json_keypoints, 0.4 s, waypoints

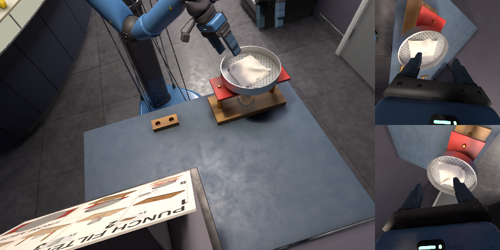R 604 75 358, 45 28 -85, -88 0 -47, 75. L 604 264 358, 45 -29 -85, 88 0 47, 74. Base. Camera 1061 -334 886, -49 22 -84, 58 80 -13
{"right": {"points": [550.3, 40.7, 460.1, 645.9, 74.6, 380.4, 562.0, 74.8, 336.2]}, "left": {"points": [550.2, 298.4, 459.6, 645.8, 263.6, 380.3, 562.3, 263.5, 336.0]}, "base": [0.0, 0.0, 0.000]}

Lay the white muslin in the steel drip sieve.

{"done": true}
